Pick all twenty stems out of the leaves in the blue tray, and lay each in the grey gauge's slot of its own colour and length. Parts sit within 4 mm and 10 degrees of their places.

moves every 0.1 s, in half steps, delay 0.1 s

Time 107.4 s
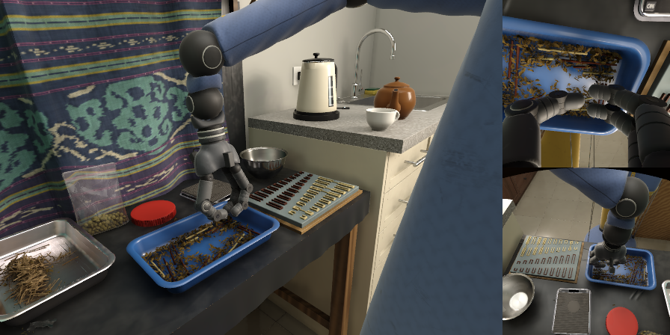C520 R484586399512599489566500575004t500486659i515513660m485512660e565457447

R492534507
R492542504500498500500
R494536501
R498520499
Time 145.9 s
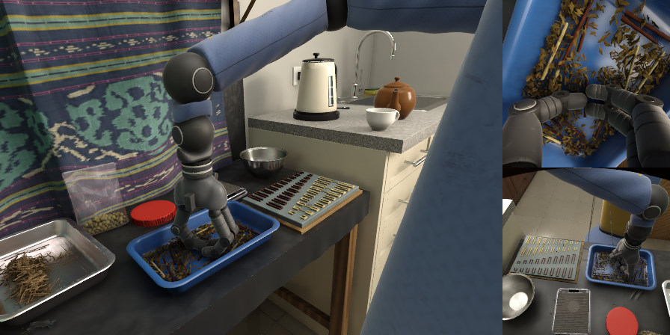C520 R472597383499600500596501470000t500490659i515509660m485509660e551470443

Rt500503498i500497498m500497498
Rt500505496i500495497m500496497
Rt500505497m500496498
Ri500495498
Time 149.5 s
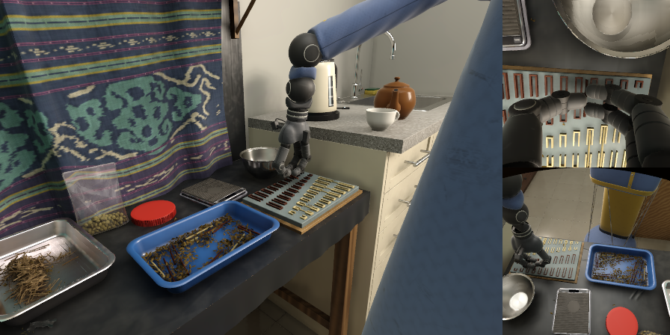C520 R527585461490599509571501571000t500490659i515508661m485508660e633453456

R512516507
R512522504
R509518502
R505508497
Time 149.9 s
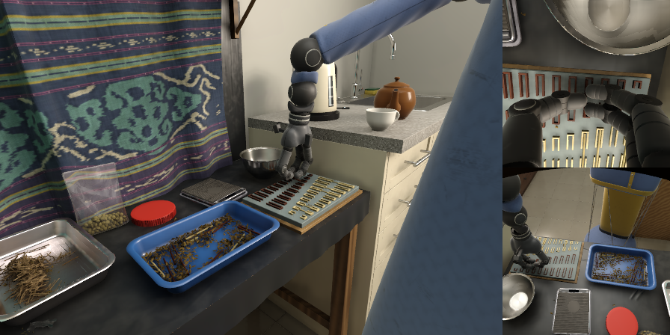C520 R529589463490599509570500571000t500490659i515508661m485508660e634455456

R502500494
R502498494
hold
R502498497
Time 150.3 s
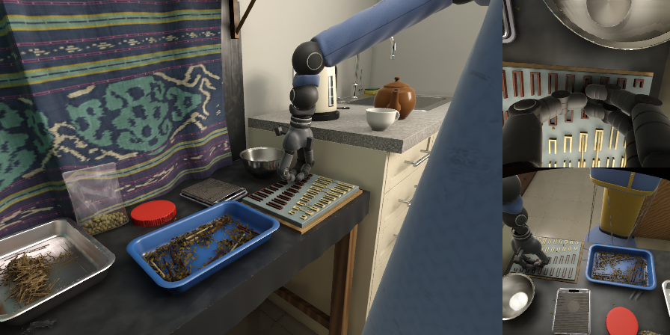C520 R530590462490599510570500571000t500490659i515508661m485508660e635456456

hold
R500498497
Rt500502499m500499499
Rt500501500i500499500m500499500
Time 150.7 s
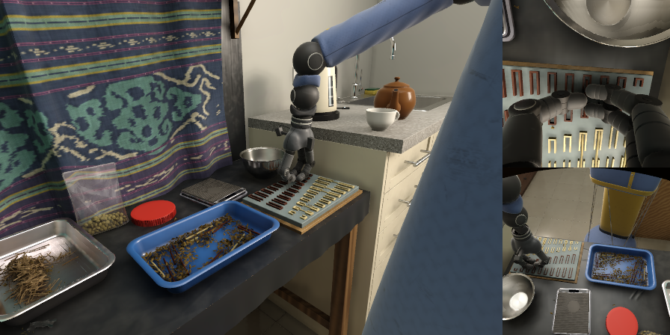C520 R530590462490599510570500571000t500490659i515508661m485508660e635456456

Rt500499500i500501500m500501500
Rt500498500i500503500m500502500
Rt500496500i500504500m500504500
Rt500497500i500504500m500504500
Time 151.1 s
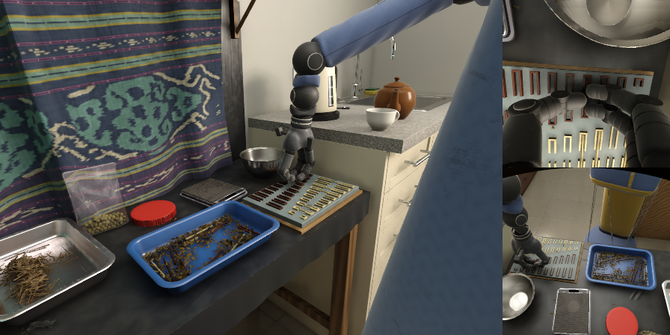C520 R530590462490599510570500571000t500488659i515510661m485510660e635456456

hold
hold
hold
hold
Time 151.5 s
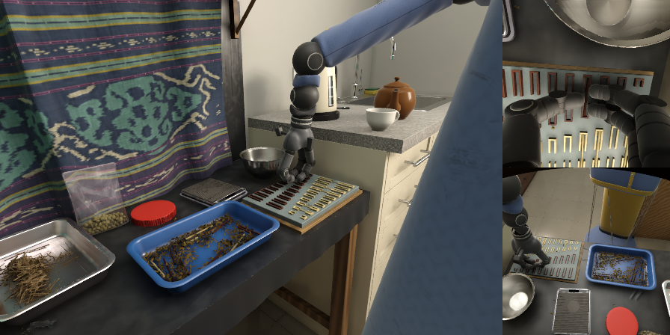C520 R530590462490599510570500571004t500486659i515513661m485513660e635456456

hold
hold
hold
hold
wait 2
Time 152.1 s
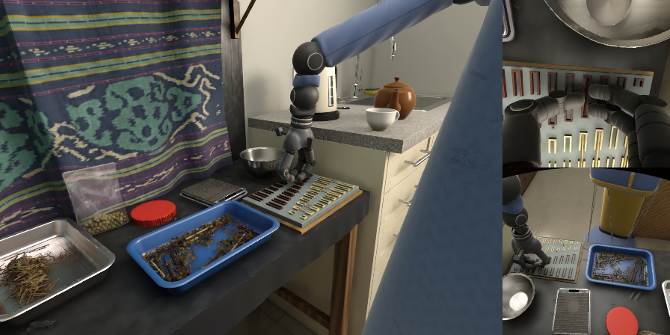C520 R530590462490599510570500571004t500486659i515513661m485513660e635456456

hold
R498482493
R491468485
R473466456502496501500
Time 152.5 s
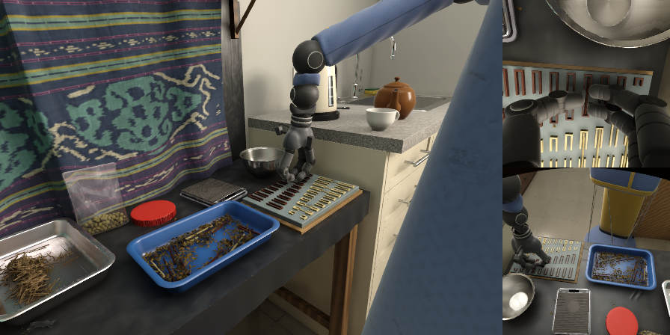C520 R530589462490599510570500571005t500486659i515513661m485513660e635456456

R454476426502492501500e454484500
R439482403502490501500i500500499e429484500
R433484394500490500500t500500499e419486500
R433486391500490500500e416494500
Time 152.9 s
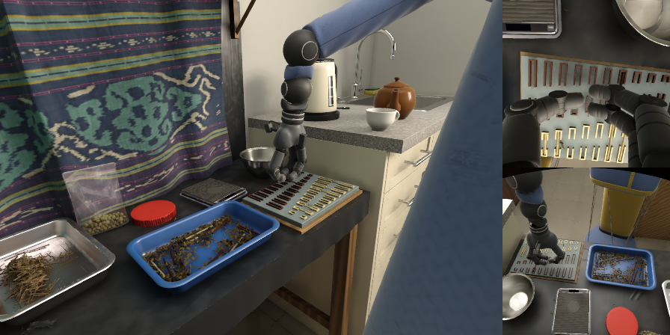C520 R520584446489599510566500575005t500486659i515513660m485513660e627451456

R433488391502490501500e411492496
R433490391500490503500e411492494
R433492391499488502500e405494489
R434496390499488502500e397502485
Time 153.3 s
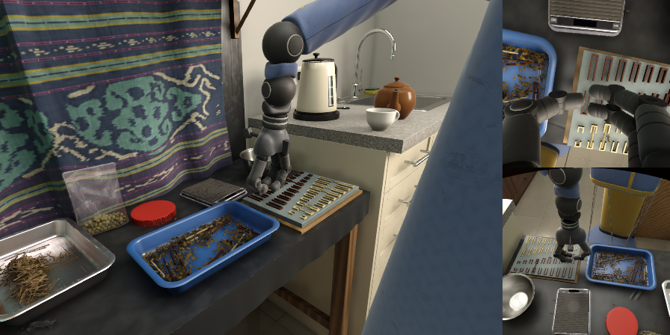C520 R506582423487599510561500580004t500486658i515513660m485513660e607448454

R431500390499490502500e392506482
R433502391500490503500e393506477
R433504391500488503500e391506470
R436508391502488501500
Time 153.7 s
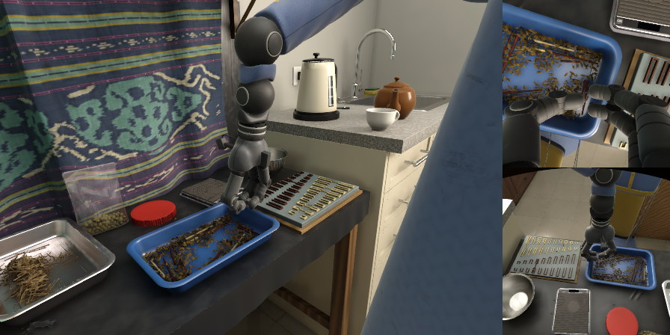C520 R492582400486599509554500584004t500486658i515513660m485513660e583447450

R434510392500490500500
R439510399499490502500
R445508411500490503500
R459504432
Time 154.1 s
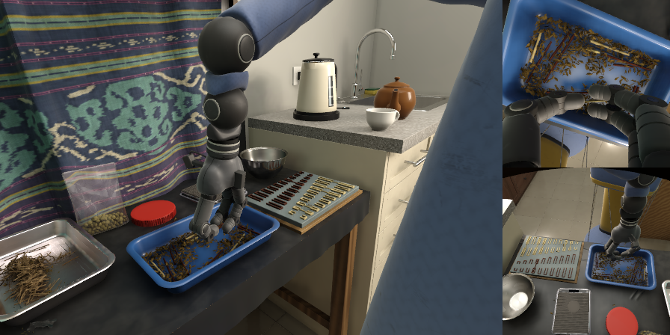C520 R478585379485598509547500588004t500486658i515513660m485513660e559449442

R473502453499496502500
R486500476
Re497500498
hold
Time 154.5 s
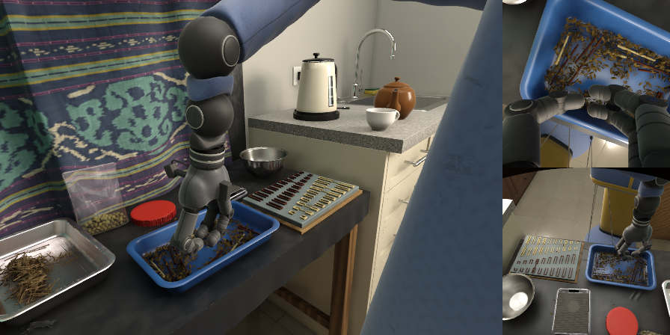C520 R473586371484598508545500589004t500486658i515513660m485513660e549451437

hold
hold
hold
hold
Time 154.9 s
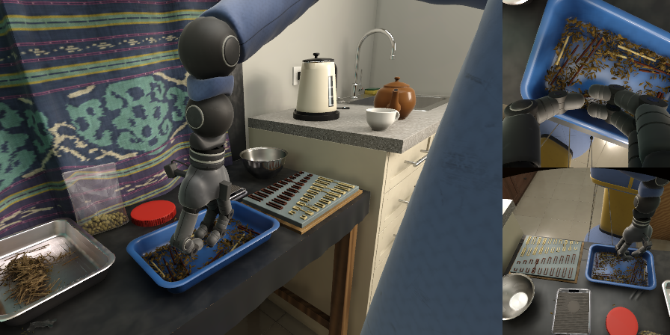C520 R473586371484598508545500589005t500486658i515513660m485513660e548450436

hold
hold
hold
hold
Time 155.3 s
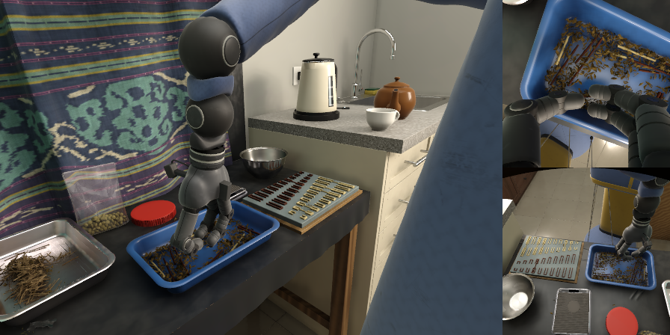C520 R473586371484598508545500589005t500486658i515513660m485513660e548450436

hold
hold
hold
hold
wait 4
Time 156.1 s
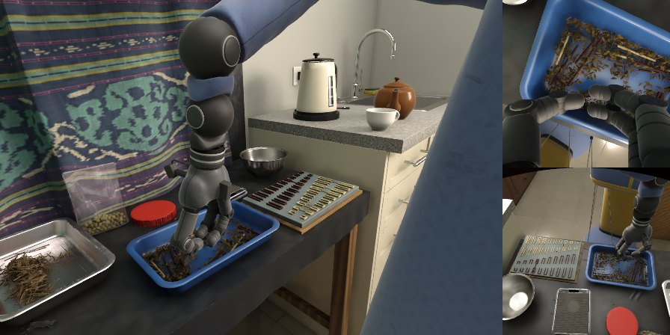C520 R473586371484598508545500589005t500486658i515513660m485513660e549450436

hold
hold
hold
hold
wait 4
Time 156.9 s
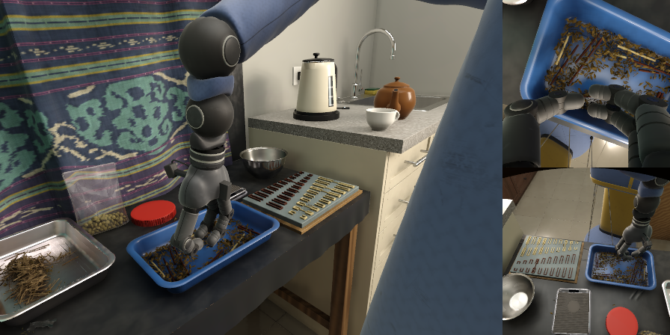C520 R473586371484598508545500589005t500486658i515513660m485513660e549450436

hold
hold
hold
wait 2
R500500497
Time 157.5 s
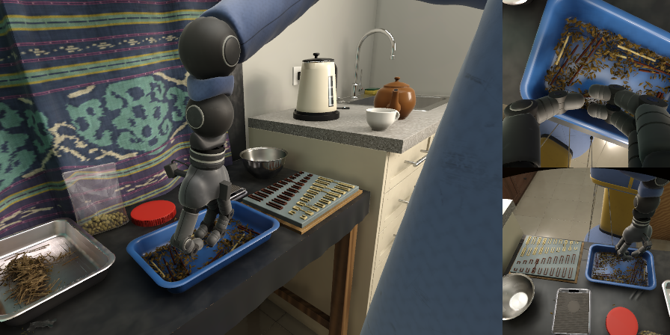C520 R473586371484598508545500589005t500486658i515513660m485513660e549450436

R501510498
R501522498
R501534498
R501542498500498500500
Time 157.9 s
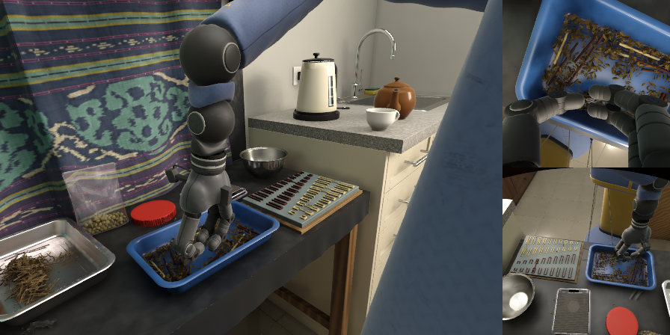C520 R473589371484598508545501589004t500486658i515513660m485513660e548452437

R501534498
R500522497
R500512497
R500508497
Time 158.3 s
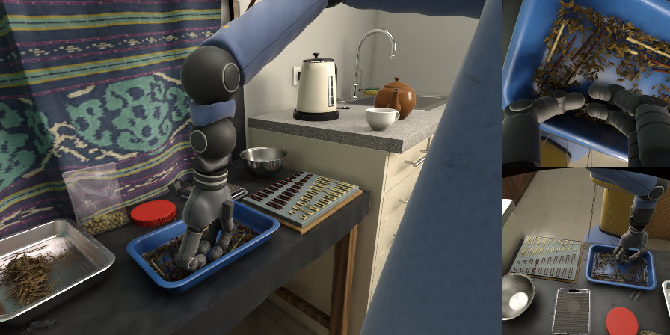C520 R474596371484598507544501590004t500486658i515513660m485513660e547458438

hold
R497502500
R495500503m500500501
R491500505
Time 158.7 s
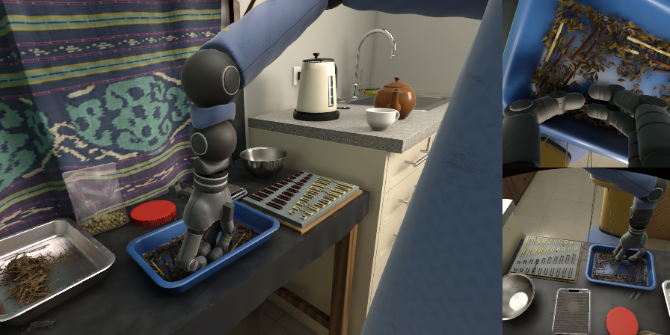C520 R474596371484598508544501590004t500486658i515513660m485512659e546459438

R486500512
R481500518m500502502
R477500523
R477500523m500503502
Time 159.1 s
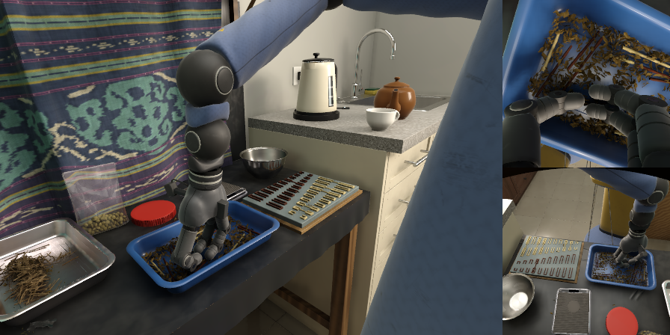C520 R470596374484598507544501590003t500486658i515513660m485511659e547459438

R482500516
R490500510m500504503
R503500500
R512500494
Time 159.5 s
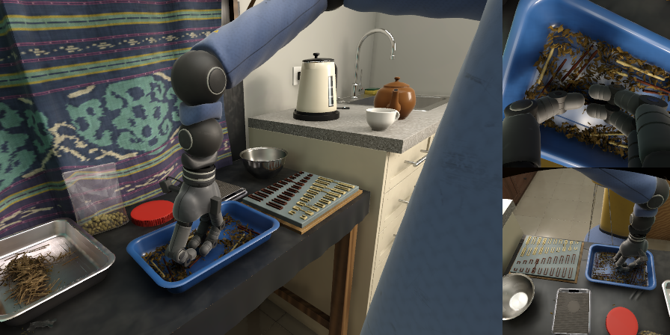C520 R467596378484598507544501590004t500486658i515513660m485512659e547459438

R513500493
R509498495m500503502
R504486495m500501501
R500472497500506500500e505478497
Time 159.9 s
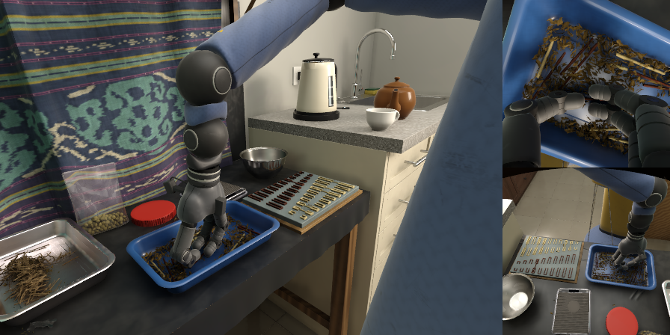C520 R470596377484598507544501590005t500486658i515513660m485514661e548459439

R500466497500528497500m500499499
R501468498497552495500m500498498
R500478497495570493500
R498486499492582494500
